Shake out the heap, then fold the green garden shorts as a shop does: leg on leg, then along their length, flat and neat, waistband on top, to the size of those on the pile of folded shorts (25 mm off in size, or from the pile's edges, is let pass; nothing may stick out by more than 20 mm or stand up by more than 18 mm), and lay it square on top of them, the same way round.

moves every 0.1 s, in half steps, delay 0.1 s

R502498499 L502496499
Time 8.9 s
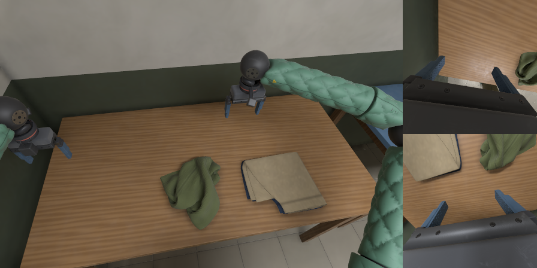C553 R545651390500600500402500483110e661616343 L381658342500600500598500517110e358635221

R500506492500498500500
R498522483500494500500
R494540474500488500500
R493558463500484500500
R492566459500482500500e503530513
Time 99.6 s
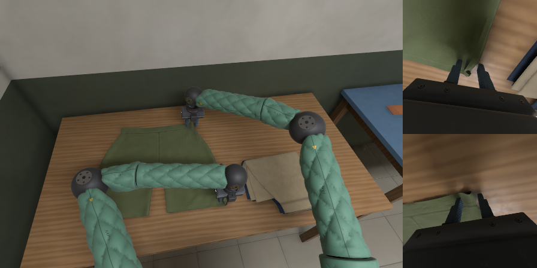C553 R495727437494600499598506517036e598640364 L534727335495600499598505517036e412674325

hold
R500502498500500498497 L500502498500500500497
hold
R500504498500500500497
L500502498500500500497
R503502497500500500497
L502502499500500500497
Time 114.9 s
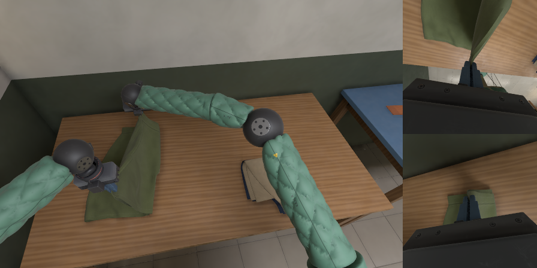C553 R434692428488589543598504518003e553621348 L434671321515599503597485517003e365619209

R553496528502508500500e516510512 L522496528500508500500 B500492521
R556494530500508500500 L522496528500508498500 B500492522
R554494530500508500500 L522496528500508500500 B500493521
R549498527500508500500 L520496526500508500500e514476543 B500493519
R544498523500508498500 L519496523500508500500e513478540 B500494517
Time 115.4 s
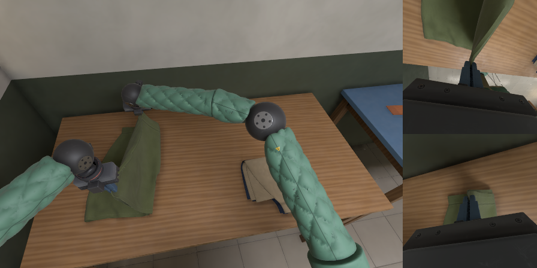C553 R434692428488589543598505518003e555618352 L435671320515599502597485517003e372612205

R540496520500506498500 L516496520e508486535 B500495515
R531496516502504500500 L513496515500504500500e505490530 B500495512
R520496509 L510496509e502496523 B500497508
R513496505500502500500 L507496504500502500500e500500516 B501499504
Le499502512
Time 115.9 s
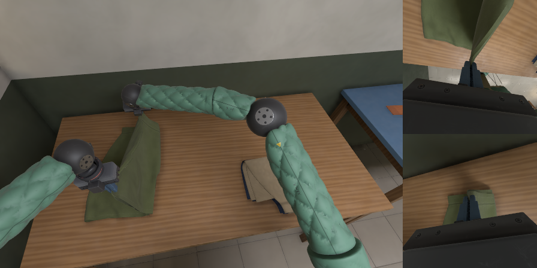C553 R434692428488589544598504519003e555617355 L435671320515599503597485518003e378607203

hold
hold
hold
R505496497
L502498499
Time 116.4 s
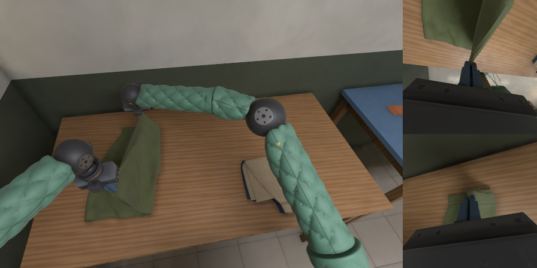C553 R434692428488589544598504518003e555617355 L434671321515599503597485517003e378607203

hold
hold
hold
hold
hold
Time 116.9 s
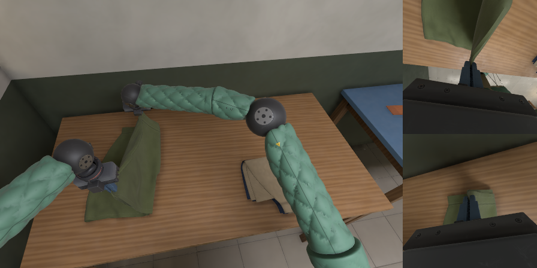C553 R434692428488589544598504518003e555617355 L434671321515599502597485518003e378607203

hold
hold
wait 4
R496498499500500498500 L493502496e485528509
R488502497 L481508495500500498500e470556505
R477510494501502494500 L467518494501500494500e461580501
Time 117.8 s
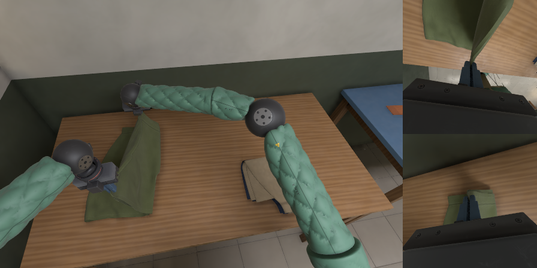C553 R432693428489589543598504518003e553618354 L432672320516599503597484517003e375613202

R472512495504502493500 L458524494502500492500e457592498
R472514495504502493500 L454528493501500494500e464586495
R476510496503502495500e448556495 L458528494501500494500e473574493
R478514497501502494500e452568501 L465528493500500494500e480570491
R480518497501500494500e448566495 L467530494500500494500e479566493
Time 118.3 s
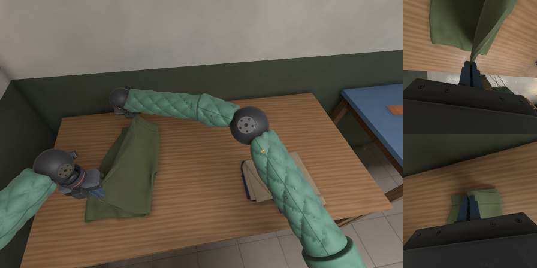C553 R425697427495589545599497516003e544623352 L421679319521598504596478517003e367631199

R480518497501500494500 L465532493501500494500e484560490
R481516495503502495500 L465534493501500494500
R481518493503502497500e449558489 L468534494502500492500
R484520496e457568498 L472536495502500492500
R486524499500500498500e456570495 L472540495501500494500
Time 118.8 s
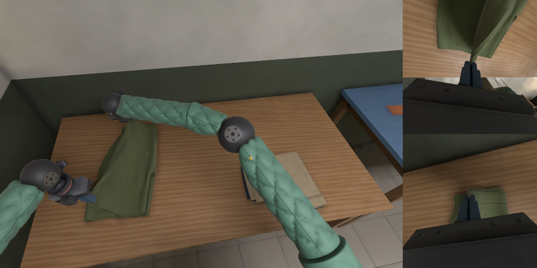C553 R419702427499589546599493515003e536633350 L411690318528596505594472517003e363645194

R486526499e451560488 L472542495501500494500
R486526497502500499500 L475542494502500492500e494536490
R487528495 L477546492502500492500e494542492
R489526495500500498500 L481544495501500494500e496532501
R492526498500502498500 L483546496500500494500e497522503
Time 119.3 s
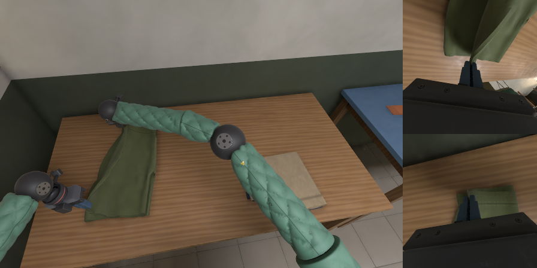C553 R413711426501589546598491515003e529643349 L403704317534594507592465516003e362656189

R494528499500502498500e459566484 L484546496500500494500e496516501
R493528496500500498500e462570487 L484548496501500494500
R495528497e464564487 L488548497
R497528497502500499500 L490548498501500496500
R499522498 L495538497
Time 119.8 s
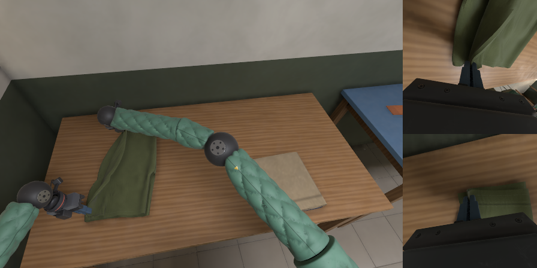C553 R411720426503588547598489515003e525652348 L399718316539592507590461516003e362661187

R501516496 L497528497500500498500
R503504497 L499512498
hold
R502498499 L502496499
R502498499
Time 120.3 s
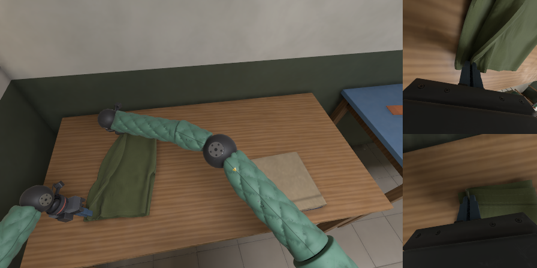C553 R410722426503588547598489515003e525653348 L398722316540592507590460516003e362662187

hold
hold
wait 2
R504496499499502496500 L500496498502500492500
R505498497498502491500 L499494498504500484500
R503498497499502489500 L495496497505500481500
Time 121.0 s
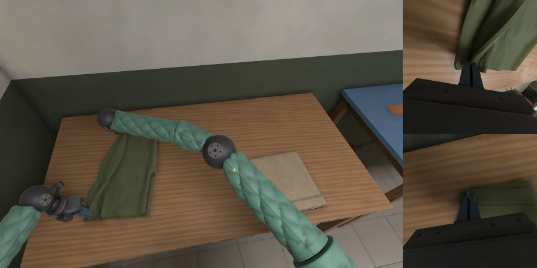C553 R410722426505589546598487514003e521655346 L398722316543590508589456516003e362663185

R503496497500502490500 L495496495503502480500
R501492494500502490500e447572456 L497494495503502480500
R509494498500504490500e450588459 L499492498502500482500
R515506499e459572467 L500494498502500490500
R513504497501502496500 L500496498501500496500
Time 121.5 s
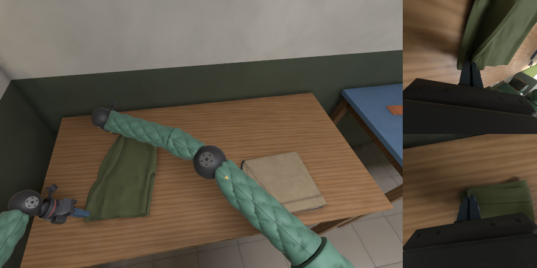C553 R410722426514588545597479512003e516665342 L396721315558581510580441514003e362666183

hold
R507496496
hold
hold
hold
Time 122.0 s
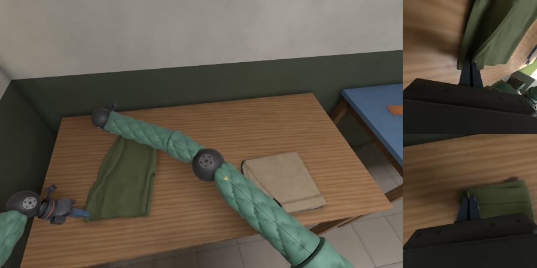C553 R410723426515588545597478512003e515666342 L396721315558581511579441514003e362666183

hold
hold
R507496496500500500527 L502498499500500500523
hold
hold
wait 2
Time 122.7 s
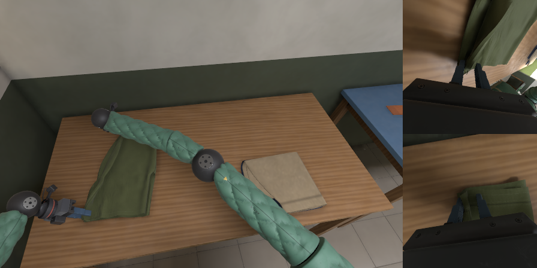C553 R410723426515588545597477512030e515666341 L396722315558580510579441514026e362666183

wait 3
R506496493e474534473 L497492497
R504494493e474548473 L487488495
R507498496e470546472 L485488494e500500506
R509504496500500500500e466536469
Re467520467
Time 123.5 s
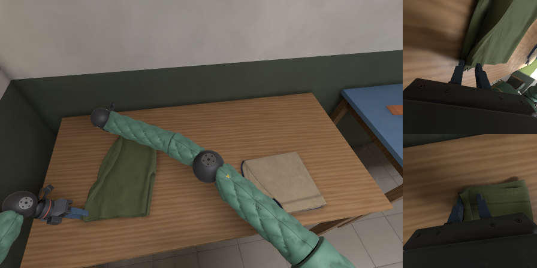C553 R410723426515588545597478512030e516672342 L393721314558580511579441514026e362666182

hold
hold
hold
hold
hold
hold
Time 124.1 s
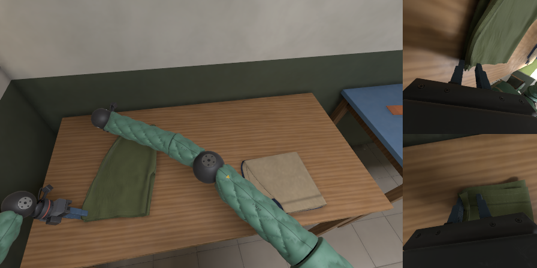C553 R410723426515588545597478512030e516671342 L393720315558580510579441514026e362666182

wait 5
R505494495500500502510 L500494498500500500514
R504480493502498507500 L494484499
R500464490505496514500 L486470497
R502454492507496520500 L483460496501502502500
R500452492506500524500 L483454496501504504500
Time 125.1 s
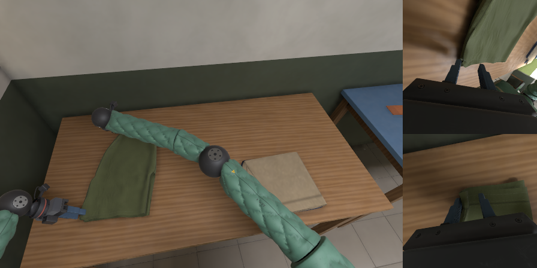C553 R409718425508588548598484513040e521669347 L391716314558580510579441514040e362666182

R505464495499510522500 L492460500502508507500
R509476496491520518500 L498466508506512510500
R515484498488526516500 L501474515506516510500
R521486499486528515500 L500476518507516512500e497474536
R525486500486526515500 L502476525507516512500e498470541
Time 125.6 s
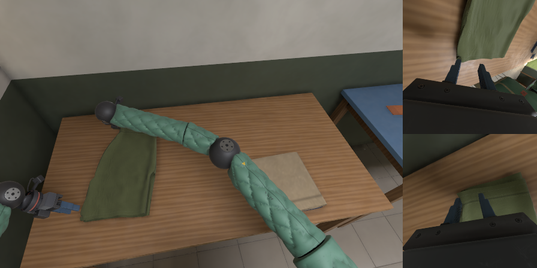C553 R411711424499590544600502498040e530666354 L388708316553584508584446503040e362663184

R529486501488526516500 L503474528507516512500
R531490501488526516500 L502478532505514512500
R531490501488526516500 L502478533505514512500
R530492503488526514500 L503482536507516512500
R530492503488526516500 L502484535508516510500
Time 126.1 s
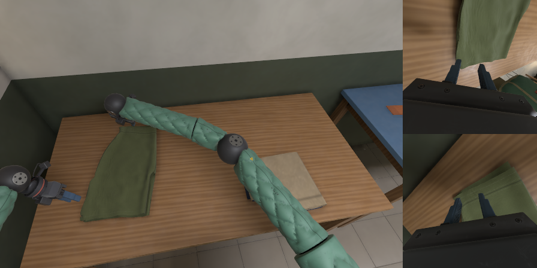C553 R419709425495594532594515470040e540667361 L388702326544590506589457485040e362655196

R528492503488526516500 L502486535507514512500
R530494503486526515500 L503488536507514512500e504474552
R527496500487526511500 L504488534508518510500
R528498503487528509500 L504488534506520510500
R526498502488530505500 L504490532506522508500
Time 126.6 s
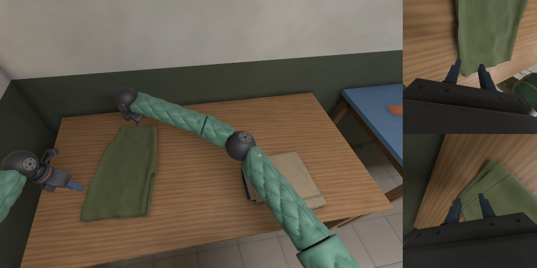C553 R425708426491597524583521448040e547669365 L388700335537593506589467470040e362650204

R526496504486530505500 L506490534506524508500
R526498504486530505500 L504490532506524508500
R528498505489530503500 L506490534506524508500
R527498507489530503500 L507490537508524508500e509482556
R525498506487530503500 L509490537508524508500
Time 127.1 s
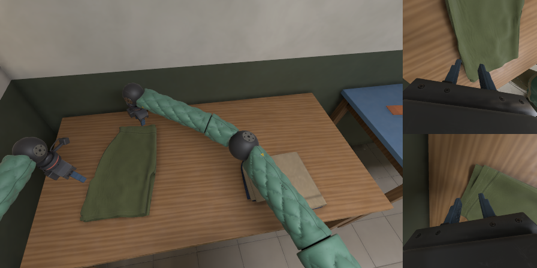C553 R431709428492599515563517424040e550671366 L389699345531595504582475449040e363646215

R527500507486530505500 L507490539506526508500
R525500506488530505500 L507494539506524508500
R527502509487530503500 L508494541506524508500
R527502509487530503500 L506492541506524508500
R525502508489528503500 L508494541506524508500e515490557
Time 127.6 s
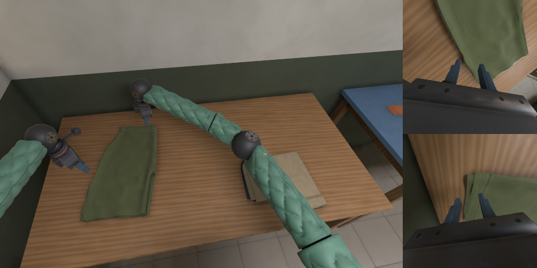C553 R438710431492600504536507407040e554673368 L390697357525597503568485428040e366642229

R525502508488528505500 L509494539506524508500e516490553
R521500505491524504500 L510494533507520506500e514494551
R516500504493516502500 L506496524505514505500e510502542
R508498500496508501500
L502496500
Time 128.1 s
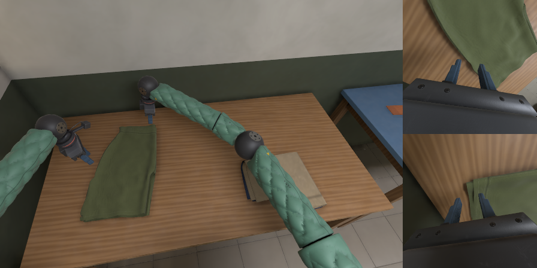C553 R442711433489599498518500402040e557675370 L392697365520598503556491418040e369640236

hold
hold
hold
hold
R503496497502486500506 L502496509500502500500
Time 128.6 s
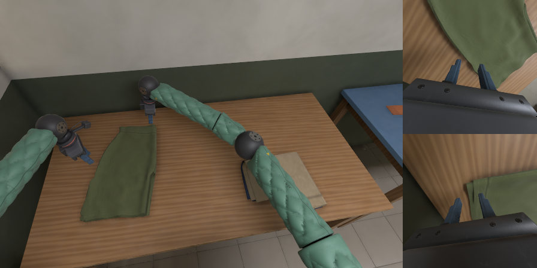C553 R443711433489599498518500402040e557675370 L392697365520598504556491418040e369640236

R503496497504470501500 L499496520500506500500
R505496497504464501500 L500498525500506500500
R505496497504462501500 L500498525502506500500
R505494497503462503500 L500496525502506500500
R503494495501464502500 L501494523502506500500
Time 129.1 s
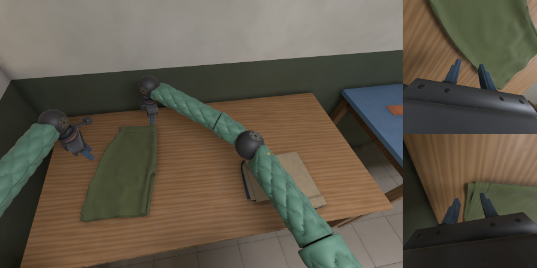C553 R443711433489599498548503412046e558675370 L391697372521598503552492415040e370640243

R505494497502464500500 L502496523500506502500e516500545
R503496497504464501500 L501498523500506502500e517500548
R505496497504462501500 L502498525500508500500e516506545
R505496497504462501500 L504498526502506500500e515508547
R503494497504464501500 L504496524502506500500
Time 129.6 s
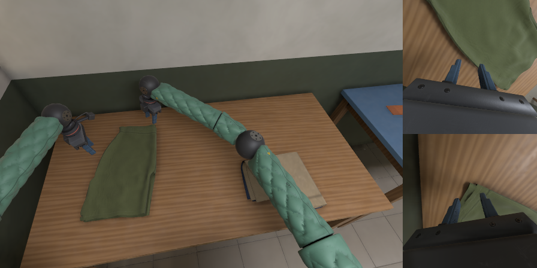C553 R443710433489599496575506434046e558674370 L391698379520598502547492412040e373639250

R503496495504464501500 L504496524500506500500
R503496495503464503500 L504496524500506500500
R503496497503464503500 L504498524501506502500
R503496497502464500500 L504498524501506502500
R503494495502462500500 L504498524500506500500
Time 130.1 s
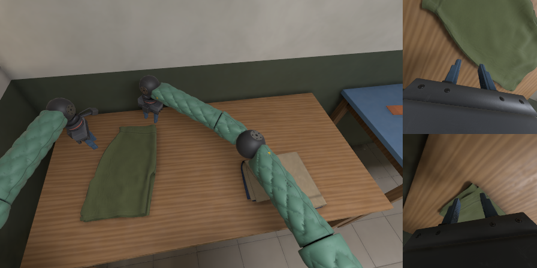C553 R443710432489599496591509461046e558674370 L391698385520598501542493409040e376639256

R503496497504464501500 L504498524500506500500
R504496499504464501500 L506498524502506500500
R505496497503464503500 L506496524502506500500e521506547
R505496497503464503500 L504498524500506502500
R503496497504464501500 L506498524500506502500
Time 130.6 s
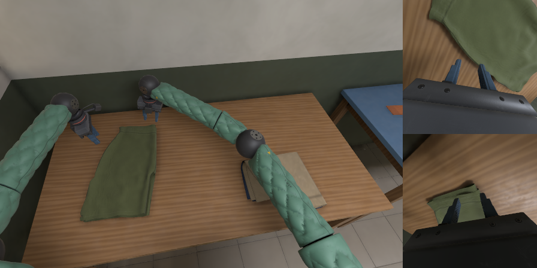C553 R444710432490599495599510498046e558673370 L392698393520598500536493407040e380639265

R501496496504464501500 L504500524502506500500
R501498496501464502500 L504500524502506500500
R503498497501464502500 L506498524500506502500
R505498495501464502500 L508500525498506501500
R505496495503464505500 L511502523498506501500
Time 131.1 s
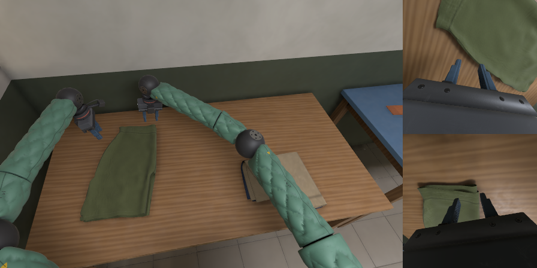C553 R443710432490599494595511529046e557673370 L392699399519598499531493405040e383640271

R503498497503464505500 L511504523500506502500
R501498496501464502500 L510504525499506504500e533512551
R499498496501462502500 L510506525499506504500
R503498497501464504500 L511506523500504502500
R503500497501464504500 L513508524500504502500
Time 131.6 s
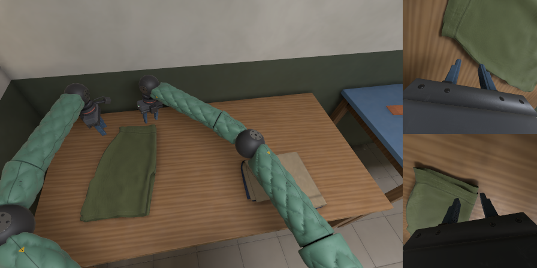C553 R443711431489599492577514562046e557673370 L395702407517598496526492404040e389641281

R503500497501464502500 L515510524500506502500
R501500494503462503500 L516510527498506501500
R501500496503464505500 L515510524498506501500
R501502496501464504500 L517510525500506502500
R501500496501464502500 L515512524500506502500
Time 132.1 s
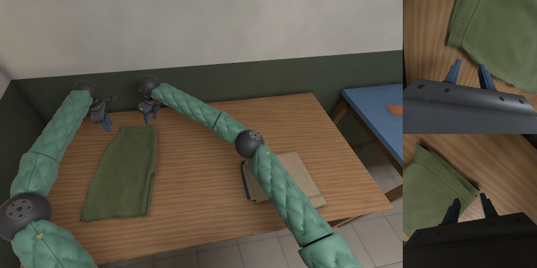C553 R443712431489599490554514583046e557673370 L398705414516599494521490403040e394643288

R501500496501464502500 L518514525500506502500
R503502497501464504500 L518514525500506502500e546524555
R503502495503464505500 L518514525500506502500
R503502495503462503500 L518512525500504502500
R501500496501464502500 L519514523500504502500
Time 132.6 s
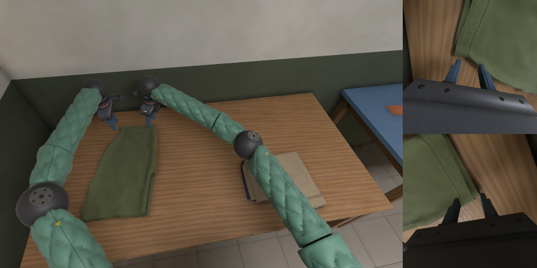C553 R443713431490599488518514597046e555674369 L402710422514599492515490402040e403647298

R499502496501464502500 L517516523498506501500
R501502494501464504500 L518516525498506501500
R503502497501466504500 L521514524500506502500
R504500499501480502500 L514508512
L506500501
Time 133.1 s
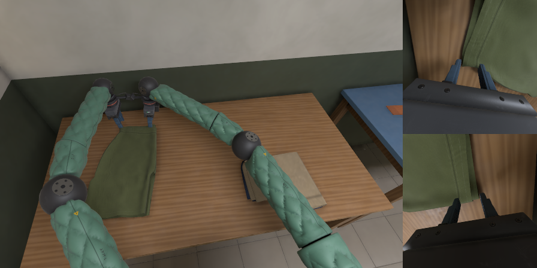C553 R442715430491599486489513599046e554674368 L406715428513599490511488401040e409650305

hold
hold
R503510497 L504508499500500502500
R502522499500500500500 L504520499
R500526498 L505526497
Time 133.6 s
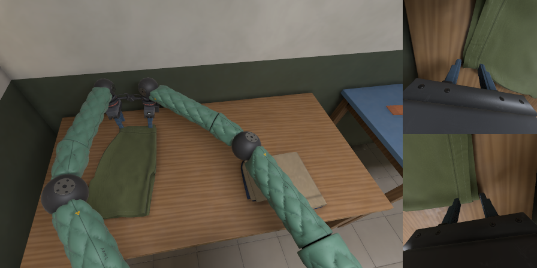C553 R442717430492599486488513598046e553675368 L407717428512599490511488401040e410652306

R500524498 L503524497
R501526496 L505524497e525530525
R502524499 L507522498
R502514499 L507512498
L503502497
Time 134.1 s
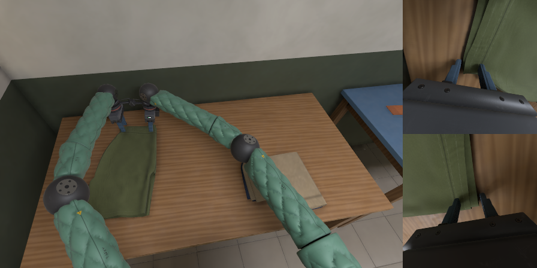C553 R442724430492599486488513598046e553678368 L407724428512599490511488401040e409654306

hold
hold
hold
R503498497 L502498499
R503500497 L503502497
R503502497 L503504497
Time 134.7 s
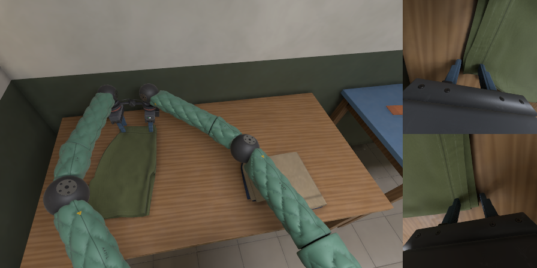C553 R442724430492599486488513598046e553679368 L407724428512599490511488401040e409655306

R503502497 L503502497
R503502497 L505502497
R503504497 L505502497
R503504497 L503502497
L503502497
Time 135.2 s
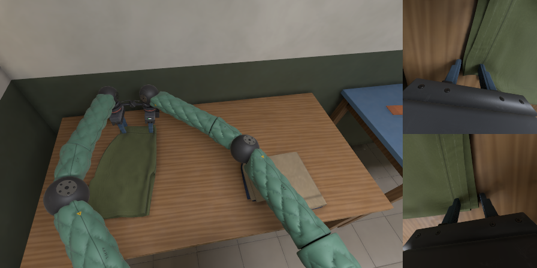C553 R442726430492599486488513598046e553680368 L407726428512599490511488401040e409655306

hold
R503502497 L502502499
hold
hold
R503504497
hold
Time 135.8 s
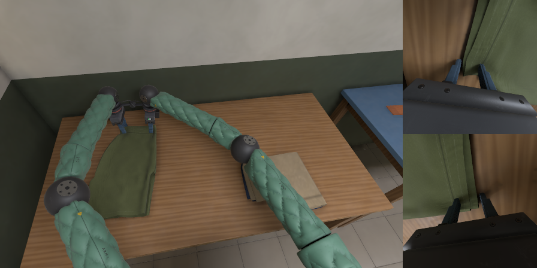C553 R442726430492599487488512599046e553680368 L407726428512599490511488401040e409656306

hold
R503504497498500500497 L503504497500498502497
R503502497498500500496
R503502495 L503502497500500500500
R503502495500500500497
L503502497500500500497
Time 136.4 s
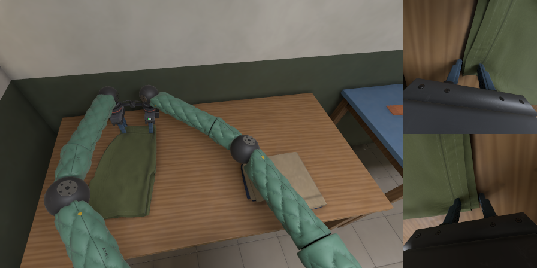C553 R442726430492599487488512599039e553680368 L407726428512599490511488401037e409656306

R503502497500500500497
L503502497500500500497
R503502497500500500497
L502502499500500500497
R502502499500500502497
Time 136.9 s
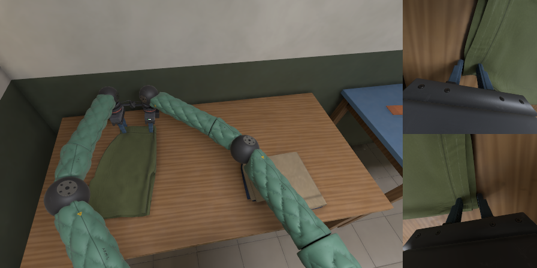C553 R442726430492599487488512599034e553680368 L407726427512599489511488401029e409656306

L502502499502500500497
R502504499500500500497
L502504499502500500497
R502502499500500500497
L502502499500500500497
